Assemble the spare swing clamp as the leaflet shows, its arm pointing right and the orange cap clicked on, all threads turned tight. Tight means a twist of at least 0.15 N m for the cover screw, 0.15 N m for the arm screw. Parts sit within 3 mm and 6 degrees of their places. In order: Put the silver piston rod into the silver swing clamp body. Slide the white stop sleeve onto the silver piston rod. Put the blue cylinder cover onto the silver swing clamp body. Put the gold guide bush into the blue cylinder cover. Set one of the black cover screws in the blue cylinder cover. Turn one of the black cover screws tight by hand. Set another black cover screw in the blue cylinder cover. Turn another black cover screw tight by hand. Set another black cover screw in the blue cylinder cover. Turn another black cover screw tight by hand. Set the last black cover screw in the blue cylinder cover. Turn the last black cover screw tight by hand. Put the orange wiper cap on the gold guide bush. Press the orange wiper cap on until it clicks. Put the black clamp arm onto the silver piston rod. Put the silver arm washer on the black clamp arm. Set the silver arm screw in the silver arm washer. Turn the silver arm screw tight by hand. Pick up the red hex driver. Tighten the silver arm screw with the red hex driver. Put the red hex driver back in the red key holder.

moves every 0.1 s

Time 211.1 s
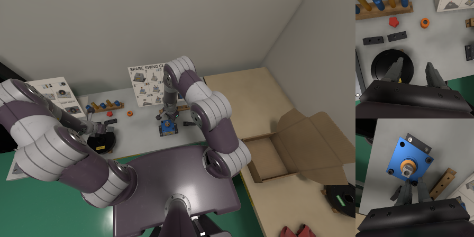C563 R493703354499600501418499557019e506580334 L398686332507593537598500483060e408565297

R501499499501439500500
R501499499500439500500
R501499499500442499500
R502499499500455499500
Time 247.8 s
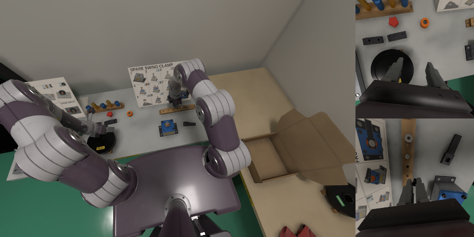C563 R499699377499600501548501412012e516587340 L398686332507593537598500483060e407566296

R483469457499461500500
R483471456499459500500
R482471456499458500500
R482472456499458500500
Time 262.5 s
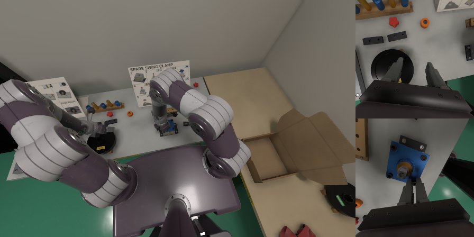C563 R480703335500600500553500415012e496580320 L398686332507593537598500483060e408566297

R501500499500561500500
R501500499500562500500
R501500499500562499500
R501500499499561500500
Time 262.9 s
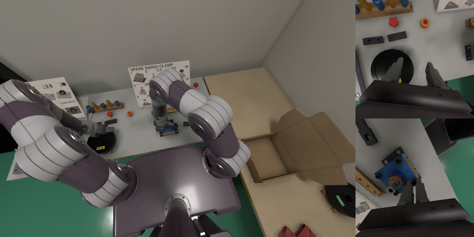C563 R480703335500600500467500406012e495580320 L398686332507593537598500483060e408566297

R501500499500561500500
R501500499500561500500
R501500499500561500500
R501500498500562500500
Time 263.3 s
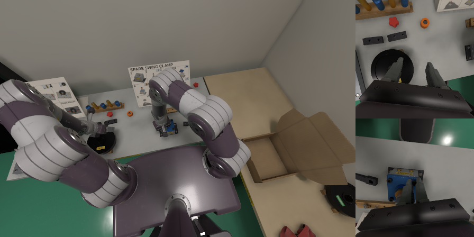C563 R480703336500600500406500466012e495580320 L398686332507593537598500483060e408566297

R501500498500561500500
R501500498500561500500
R501500498500561500500
R501500498500561500500
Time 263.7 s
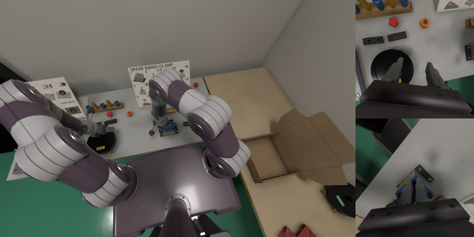C563 R480703335500600500414500551012e495579320 L398686332507593537598500483060e407566296

R501500498500562500500
R501500498500562500500
R501500499500561500500
R501500499500560500500
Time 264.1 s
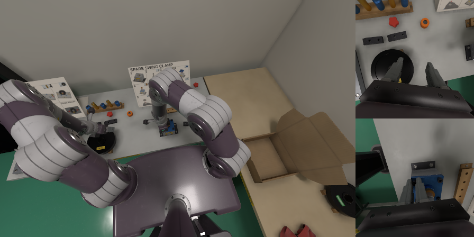C563 R480703335500600500486500599012e495580320 L398686332507593537598500483060e408566297

R501500499500554500500
R501500499500545500500
R501500499500527500500
R501500499500510500500
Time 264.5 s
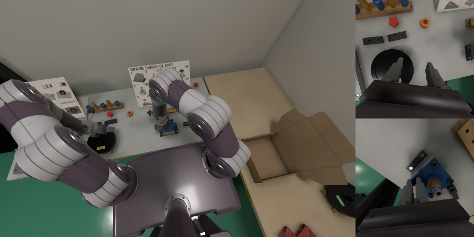C563 R480704335500600500547500588012e495580321 L398686332507593537598500483060e408566297

hold
R501500499500500500500
hold
hold
R501500499500482500510
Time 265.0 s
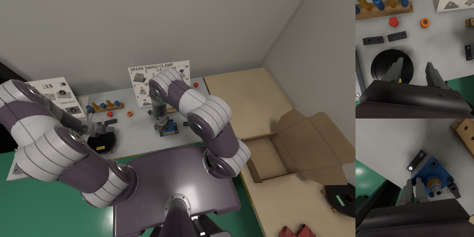C563 R480704335500600500547500588016e495580321 L398686332507593537598500483060e408566297

R501500499500463500508
R501499499500449501500
R501499500500442501500
R501499500500439501500
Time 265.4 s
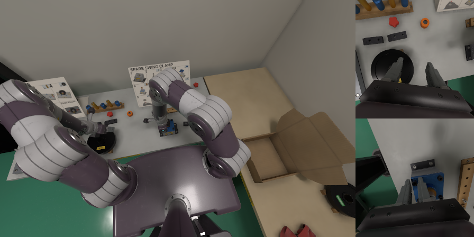C563 R480704335500600500485500599020e495580320 L398686332507593537598500483060e408566297

R501499500500439500500
R501499499500439500500
R501499499500439500500
R501499499500439501500
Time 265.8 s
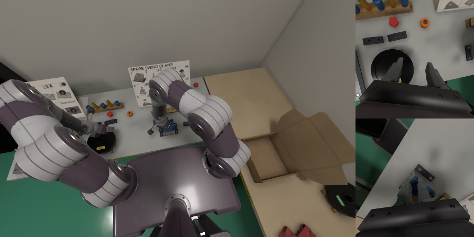C563 R480704335500600500409500540020e495580320 L398686332507593537598500483060e408566297

R501500499500442501500
R501500499500455500500
R501499500500470500500
R501499500500478500500
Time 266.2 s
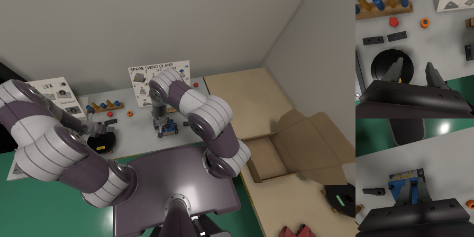C563 R480704336499600500402499483020e496580320 L398686332507593537598500483060e408566297

R501499499500480500500
R501499499500480500500
R501499499500477500500
R501500499500464500500
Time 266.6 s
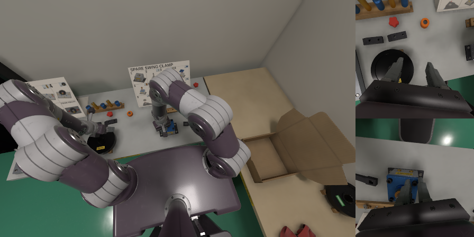C563 R480704335500600500413500451020e496580320 L398686332507593537598500483060e408566297

R501500499500449501500
R501499499500441501500
R501499499500439500500
R501499499500439500500
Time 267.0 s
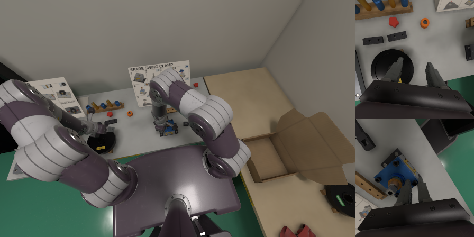C563 R480704335500600500479499402020e496580320 L398686332507593537598500483060e408566297

R502499499500442500500
R501499500500455501500
R501499499500470501500
R501499499500478500500
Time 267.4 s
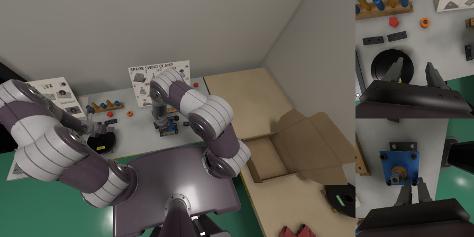C563 R480704335499600499537499407020e496580320 L398686332507593537598500483060e408566297

R501499499501480500500
R501500500501480500500
R501500499500477500500
R502499499500464501500
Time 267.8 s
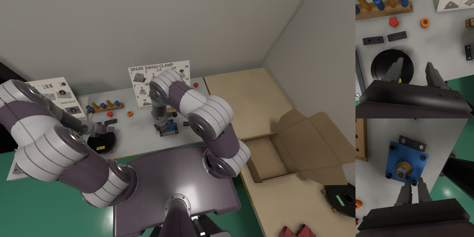C563 R480704335500600500561500421020e496580320 L398686332507593537598500483060e408566297

R502499499500449501500
R502499500500441500500
R501499499500439500500
R501499499500445501500
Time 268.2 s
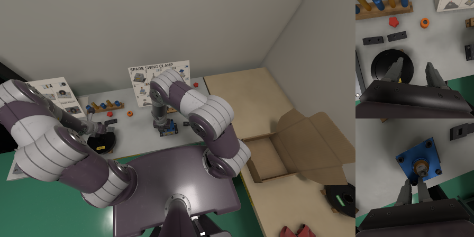C563 R480704335500600500599500488020e496580320 L398686332507593537598500483060e408566297

R501499499500458501480
R501500500500491500500
R501500499500525500500
R501500499500548500500
